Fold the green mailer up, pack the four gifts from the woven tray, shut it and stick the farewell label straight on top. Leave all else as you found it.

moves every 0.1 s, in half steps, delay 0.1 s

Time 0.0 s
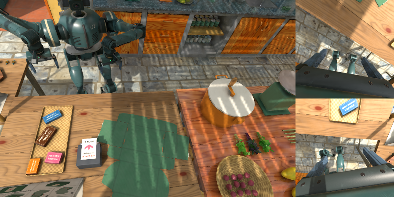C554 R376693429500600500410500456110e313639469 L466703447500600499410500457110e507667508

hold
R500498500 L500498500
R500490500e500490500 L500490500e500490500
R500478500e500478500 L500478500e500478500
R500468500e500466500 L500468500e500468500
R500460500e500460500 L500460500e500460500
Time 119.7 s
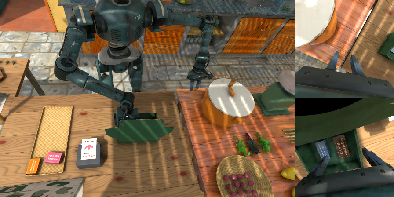C554 R495720362501600490400500496105e429637383 L601701420510597476408500461036e612638506

R395488491499502502500e407480512
R397488490497502500500e407482520
R396490487497504500500
R400496475497504500500
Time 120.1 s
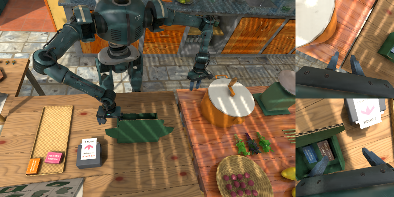C554 R472717360501599488400500498105e408633385 L601701420510597476408500461036e612639506

R402502462
R407510451496502502500
R412514444496504502500e456500523
R415516439497504500500
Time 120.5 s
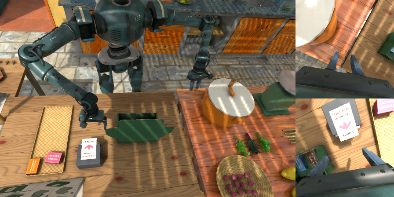C554 R452718352500599486400500500105e392633392 L601701420510597476408500461036e612639506

R415514437497504500500
R414518438497502500500
R415516439494502501500
R417516438e491508506
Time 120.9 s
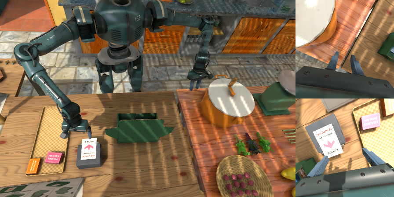C554 R434722339500599484400500502105e386635395 L601701420510597476408500461036e612639506

R417514438497504500500e500506500
R415516439497504500500
R415516439494502501500
R417516438494502501500
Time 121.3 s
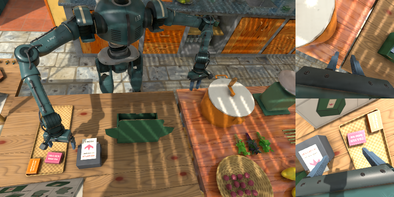C554 R416725326499598482400500504105e385637396 L601701420510597476408500461036e612639506

R422514441
R451508465497502500500
R484502488
hold
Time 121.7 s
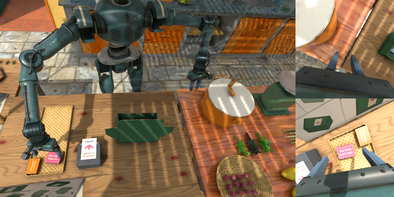C554 R403728316499598480400501505105e388643394 L601701420510597476408500461036e612639506

R500500500
R500506503500500500491
R504530515
R506554526
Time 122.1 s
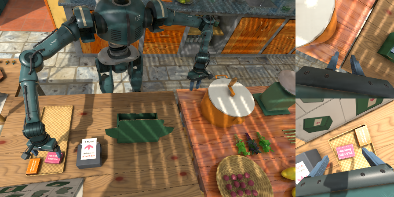C554 R403728317499598479400500506098e388643394 L601701420510597476408500461036e612639506

R503560517
R500556500e524528490
R501552491e535530486
R500546490
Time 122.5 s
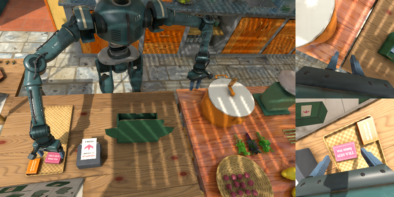C554 R403741319499598480400500506096e390648394 L601701420510597476408500461036e612639506

R499528494
R500510497499498502469
R498500499
R496500499500500500500
